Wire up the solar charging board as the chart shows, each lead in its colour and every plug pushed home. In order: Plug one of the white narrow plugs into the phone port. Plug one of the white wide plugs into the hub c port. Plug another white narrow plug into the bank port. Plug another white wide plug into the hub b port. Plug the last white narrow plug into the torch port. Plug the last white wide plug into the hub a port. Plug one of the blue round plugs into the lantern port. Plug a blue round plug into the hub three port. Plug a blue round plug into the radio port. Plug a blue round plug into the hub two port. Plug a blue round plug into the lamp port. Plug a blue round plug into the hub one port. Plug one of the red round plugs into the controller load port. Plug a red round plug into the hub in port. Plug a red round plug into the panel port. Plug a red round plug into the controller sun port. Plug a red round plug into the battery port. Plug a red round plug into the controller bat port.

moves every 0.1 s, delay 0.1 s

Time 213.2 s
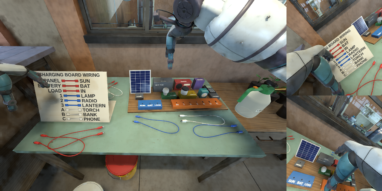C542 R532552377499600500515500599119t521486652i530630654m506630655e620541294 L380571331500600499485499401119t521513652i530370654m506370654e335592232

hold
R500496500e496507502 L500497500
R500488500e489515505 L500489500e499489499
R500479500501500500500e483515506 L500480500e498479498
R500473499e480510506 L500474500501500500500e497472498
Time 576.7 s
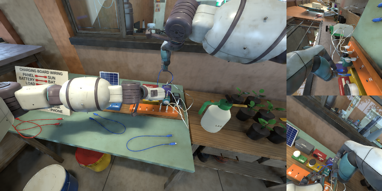C542 R526564373500600500514500599000t524548634i528564636m509555580e624526291 L518608372508563577401512501000t521455653i525433655m509445592e376563314

R495525490e501509500 L495515491497500498500m500500496e493507494
R495533489e502512500 L494520489496500497500m500500496e492510492
R495532490 L495520490496500497500t501490497i501510496m500500496
R497527493 L496519494497500497500m500500496
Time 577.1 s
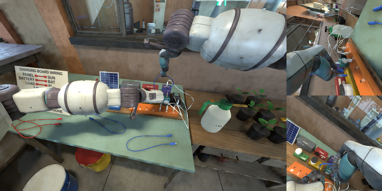C542 R524572369500600500515500599000t524548634i528564636m509555580e625528291 L517613369510565575401514500000t521454653i526433655m509446586e373566312

R498520496 L498517497497500498500m500500496
R500514499 L499513499498500498500m500500496
R500510499 L500510499
R500506499 L500505500499500499500m500499498
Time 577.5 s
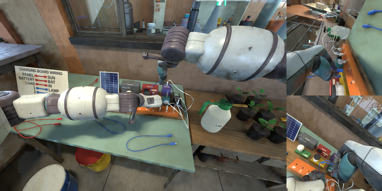C542 R523581368500600500514500599000t524548634i528564636m509555580e625533291 L516620367512568572401517500000t521454653i525433655m509446581e372570309

L500502500
hold
hold
hold
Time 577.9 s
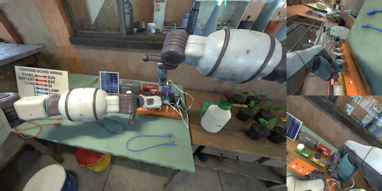C542 R523582367500600500514500599000t524548634i528564636m509555580e625534291 L516621367512569572402518500000t521454653i525433655m509445579e372571309

L500502499501500500500
L500503499502500500500
L500504498503500500500
L499503499
L500503499
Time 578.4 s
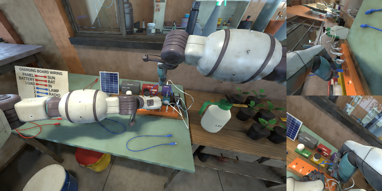C542 R523582367500600500514500599000t524548634i528564636m509555580e625534291 L516622367512567573402518500000t521454653i525433655m509445579e371573308

L500502501
L501502502
L501502503
L502503502
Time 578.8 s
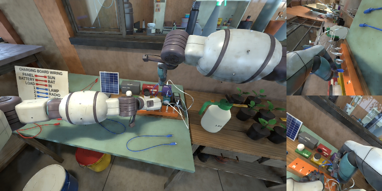C542 R523582367500600500514500599000t524548634i528564636m509555580e625534291 L516623367512566574402518500000t521454653i525433655m509445579e371574308

L502503502
L501503501
L499504500
L498505499500500499500
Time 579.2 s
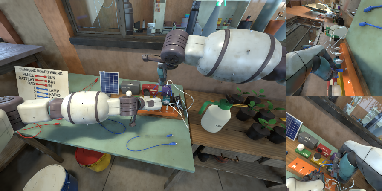C542 R523582367500600500514500599000t524548634i528564636m509555580e625534291 L516624368512566574402518500000t521454653i525433655m509445579e372575308

L497505498500500497500
hold
L498504499
hold
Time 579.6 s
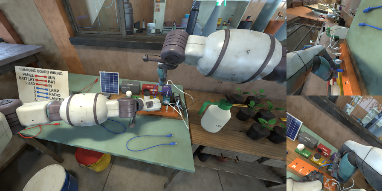C542 R523582367500600500514500599000t524548634i528564636m509555580e625534292 L516625367514566574402521500000t520454653i525433655m509445579e371577307

hold
L500503501
Lt503489497i502512496m500499499
L499505501501500499500t502487496i502514495
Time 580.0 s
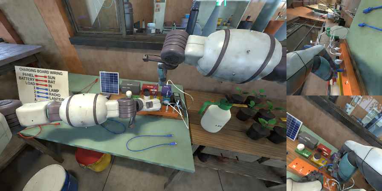C542 R523582367500600500514500599000t524548634i528564636m509555580e625534292 L516625367514566574402521500000t520454653i525433655m509445579e371577306

L499507500501500498500
L498508500501500498500
L498509500500500498500t503488496
L499509501
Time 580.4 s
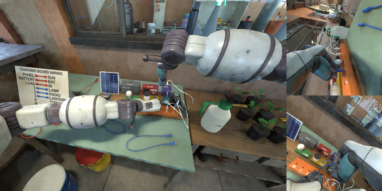C542 R523582367500600500514500599000t524548634i528564636m509555580e625534292 L515625367516564575403524501000t519452653i525432655m509444579e370580304

L499510501
L498511502499500499500
hold
L497510502499500498500
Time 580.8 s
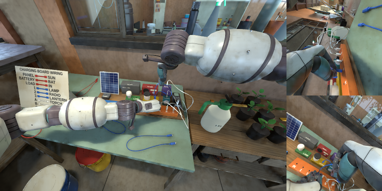C542 R523582367500600500514500599000t524548634i528564636m509555580e625534292 L515626367518564575403525501000t518451652i524431655m509444579e369581304

L498507501e498503497
L499506501499499501500e501498502
L500505501500499504500e504493507
L500505501e503494506
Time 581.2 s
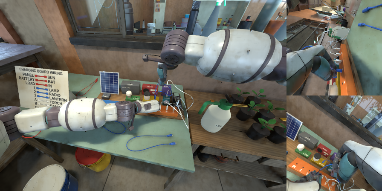C542 R523582367500600500514500599000t524548634i528564636m509555580e625534292 L515627367519563575404527501000t518451652i524431655m509444579e369582303

L500505501499500502500e502497503
L499505501
hold
hold
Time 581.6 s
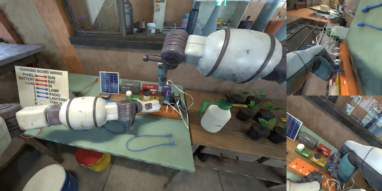C542 R523582367500600500514500599000t524548634i528564636m509555580e625534292 L515627367517564575403525501000t519451652i524431655m509444579e370580304

L499504501
L499502501
hold
hold
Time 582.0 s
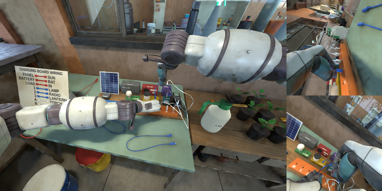C542 R523582367500600500514500599000t524548634i528564636m509555580e625534292 L515626367517564575403525501000t519451652i524431655m509444579e370580304

hold
L500500500500500500500
hold
hold
hold
L500500500
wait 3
Lt503489497
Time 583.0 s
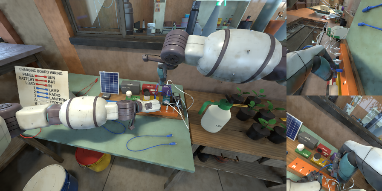C542 R523582367500600500514500599000t524548634i528564636m509555580e625534291 L516626367517564575403525501000t519452652i525432655m509444579e370580304

Lt503495498i501507497m500501504
Lt502505500i499496499m500500507
Lt502511501i498487500m500502510
Lt502512501m500499506
Lt501510501m500498504
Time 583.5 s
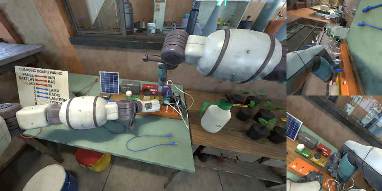C542 R523582367500600500514500599000t524548634i528564636m509555580e625534291 L516626367517564575403525501004t521459653i524425655m509445587e370580304

Lt500504500m500500503
Lt500501500m500500502
Lt500499500m500501502
Lm500501502
R501501501 L500499498i500501500
R506503503 L498497489
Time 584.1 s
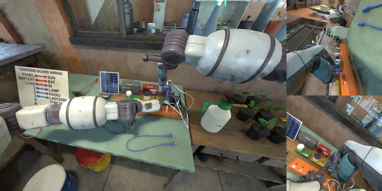C542 R523582367500600500514500599000t524548634i528564636m509555580e625534291 L515626367517564575403525501012t521465653i523419655m509445591e370580304

R512505505 L496495479m500500501
R516507507 L496491471500500501500
R518508508 L496489469
R519509508 L497488470
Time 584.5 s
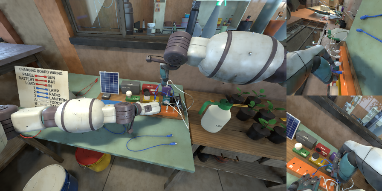C542 R527584369500600500514500599000t524548634i528564636m509555580e627536289 L514624360517564575403524501011t521464653i523420655m509446593e367580302

R518509508 L497491474e493498495
R515508507 L498492478e495497497
R513506506 L498494483
R512505505 L499496491
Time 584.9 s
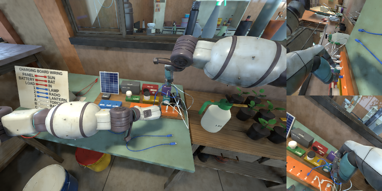C542 R534587372500600500514500599000t524548634i528564636m509555580e631538286 L513620349516564575403524501011t521464653i523420655m509445593e364579300

R510504504
hold
hold
hold
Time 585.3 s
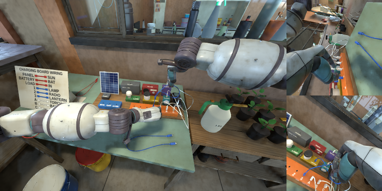C542 R538589374500600500515500599000t524548634i528564636m509555580e633539284 L512619346516564575403524501011t521464653i523420655m509445593e364579299

hold
R500500500
Rt500504498i500497498 L498498499
Rt499495503i498506503m500500503 L490491498
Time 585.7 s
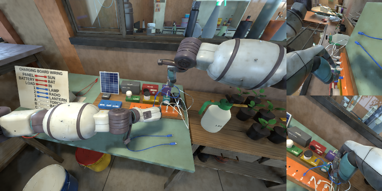C542 R538589374500600500514500599000t524548634i528564636m509555580e633539284 L512619346516564575403524501011t521464653i523420655m509445593e364579299

Rt498480510i496523509m500499509 L481481496
Rt498474510i495529510m500499507 L472472496500501501500
Rt498476508i496527507m500500508 L468467496499503503500
Rt499485503m500500506 L469461500499503503500
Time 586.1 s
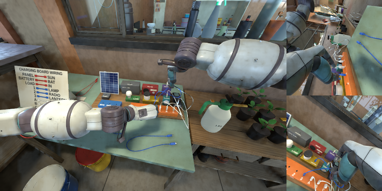C542 R538589374500600500514500599017t522532642i524584644m509554587e633539284 L506612345516564575403523501011t521464653i523420655m509445593e357573295

L472457504499503503500e476451485
Re500496500 L478454509498503504500
L482453513498503504500
Rt501500500 L486455515498503503500
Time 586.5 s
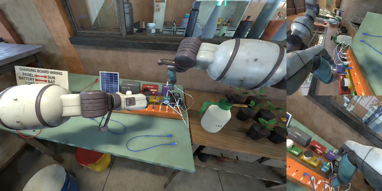C542 R538589374500600500514500599039t521517645i522599647m509554593e633539284 L494595346517566573402519506011t521464653i523420655m509445593e347554290

L488459514499503503500
L489464512499502503500
L491469510499501502500
L492474508499501502500
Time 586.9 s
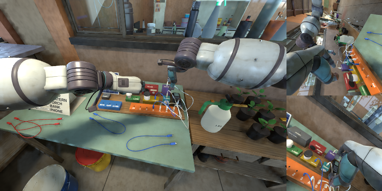C542 R538589374500600500514500599039t522517645i522599647m509554593e633538284 L489578352517568572402515509011t521464653i523420655m509445593e344541287

R500498500 L494480507
R500488500 L497489505500501501500
R500477500 L499496502
R500467501
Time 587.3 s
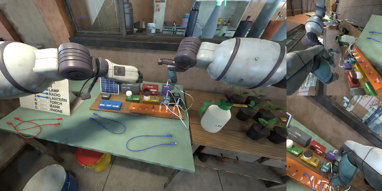C542 R538588374500600500514500599039t522517645i522599647m509554593e633538284 L487570354516568571401513511011t521464653i523420655m509445593e344536286

R500463500e496480502
R499461500
R499462500
R500468501
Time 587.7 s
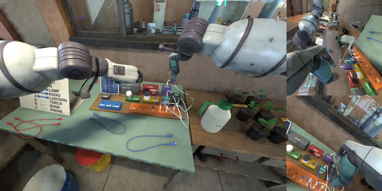C542 R538573374500600500515500599039t522517645i522599647m509554593e632531285 L487570355517568571401513511011t521464653i523420655m509445593e344536286

R501472501
R500477501e497487501
R500482500e498487500
R500490500e497492501
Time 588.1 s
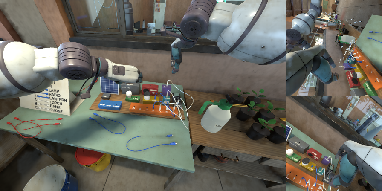C542 R538561374500600500514500599039t522517645i522599647m509554593e631526285 L487570355517568571401513511011t521464653i523420655m509445593e344536286

hold
hold
R501501500
hold
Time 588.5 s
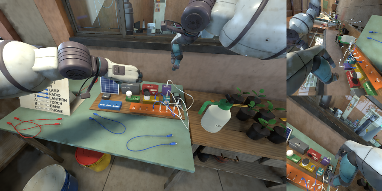C542 R538558374500600500514500599039t522517645i522599647m509554593e631524285 L487570355517568571401513511011t521464653i523420655m509445593e344536286

hold
B500501500
B500505500
B501510500
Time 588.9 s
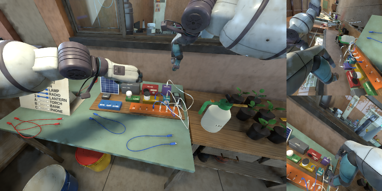C542 R538558374500600500514500599039t522517645i522599647m509554593e631524285 L487570355517568571401513511011t521464653i523420655m509445593e344536286

B501516500
B501520500
B502525500
B502529501
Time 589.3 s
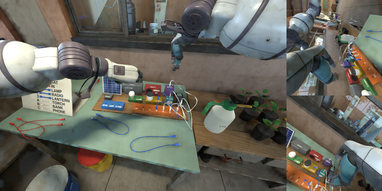C542 R538559374500600500514500599039t522517645i522599647m509554593e632524284 L487570355516568571401513511011t521464653i523420655m509445593e345536286

B502532501
B502535500
B503537500
B503539500
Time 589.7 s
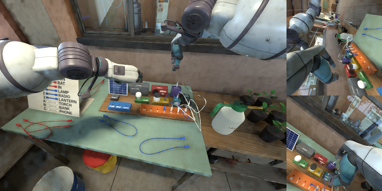C542 R538559374500600500514500599039t522517645i522599647m509554593e633524284 L487570355517568571401513511011t521464653i523420655m509445593e345536286

B503539501
B502539500
B502539500
B502538500
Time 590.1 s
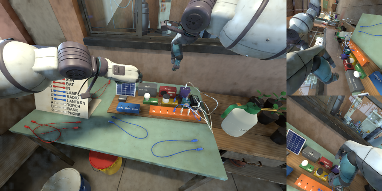C542 R538559374500600500514500599039t522517645i522599647m509554593e633524284 L487570354517569571401513511011t521464653i523420655m509445593e346536285

B503535501
B503532501
B502529500
B501525500
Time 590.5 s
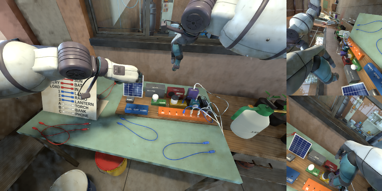C542 R538558374500600500514500599039t522517645i522599647m509554593e633524284 L487570354517568571401513511011t521464653i523420655m509445593e346536286

B501521500
B501516501
B501511500
B501506500
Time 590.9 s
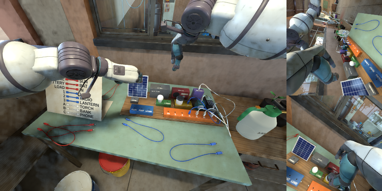C542 R538558374500600500514500599039t522517645i522599647m509554593e632524285 L487570355517568571401513511011t521464653i523420655m509445593e345536286

hold
hold
hold
hold
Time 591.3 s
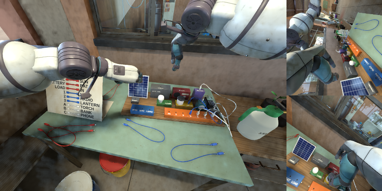C542 R538559374500600500514500599039t522517645i522599647m509554593e631524285 L487570355517568571401513511011t521464653i523420655m509445593e344536286

hold
hold
hold
hold
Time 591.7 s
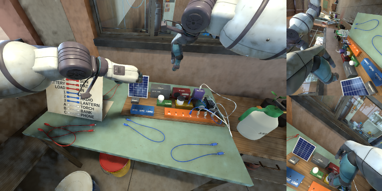C542 R538559374500600500514500599039t522517645i522599647m509554593e631524285 L487570355517568571401513511011t521464653i523420655m509445593e344536286

R496510492500501500500t500502497i500499497
R492522483500503500500t501505491i501495491
R488533475500505500500t501508489i502492489
R487536472500505500500t501510492i502491492e499512502
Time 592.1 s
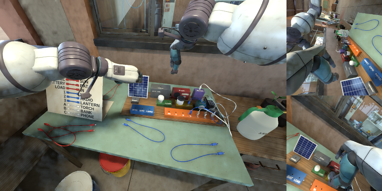C542 R536564370500600500517500599033t523521639i523595640m509554593e631526285 L487570355517568571401513511011t521464653i523420655m509445593e344536286

R485540469500505500500t501510496i502491497e498513503
R484542468500506500500t501508499i501490500e496514505
R484543467499506500500i501495500
R485543467499506500500t500503500i500495500
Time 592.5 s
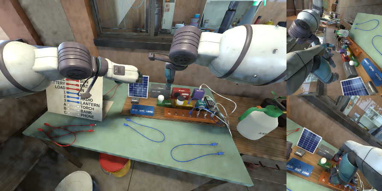C542 R529583356500600501526499596015t524533633i526582635m509554593e630534286 L487570355517568571401513511011t521464653i523420655m509445593e344536286

R485544469499506500500t500500499i500497500
R485545470499506500500t500501500e490522510
R486546471499506500500t500502500i500499500e486522511
R487546472500506499500t500503500e486525511
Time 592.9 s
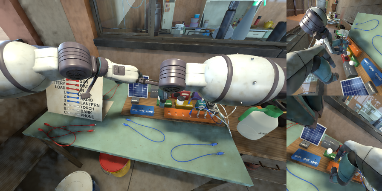C542 R524599345499600500534500594012t524534633i526579636m509554593e628541289 L487570355517569571401513511011t521464653i523420655m509445593e344536286

R488547476500506499500t500500499i500498499m500500499e486529510
R491548481500506500500t500501500i500500499m499500500e488530507
R493545487499504500500t500499500i500499500e489527505
R496542491499503500500t500502500i500498500m500500499e493525502
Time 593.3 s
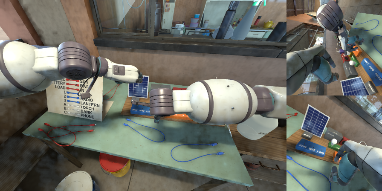C542 R519618336500600500542500591010t524536633i526579635m508554592e623552293 L487570355517568571401513511011t521464653i523420655m509445593e344536286

R497535494t500503499i500497499m501499496e494520501
R498529494t500502500i500501500m500500501e496515500
R498516497e497509500
R500506499
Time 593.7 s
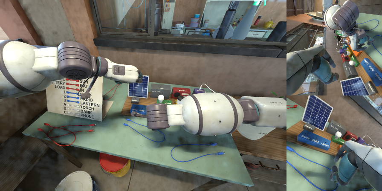C542 R518632333500600500543500590008t524538633i526578635m508554591e620560293 L487570354517568571401513511011t521464653i523420655m509445593e344536286

hold
hold
R499506501501500500500
R498512502
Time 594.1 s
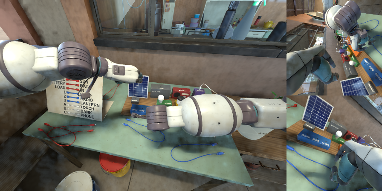C542 R518632333500600500543500590009t524538633i526579635m508554593e620561293 L487570355517568571401513511011t521464653i523420655m509445593e344536286

R497518501501500499500
R497519502
R497519501501500499500e495509502
R498517501501500500500e496507501
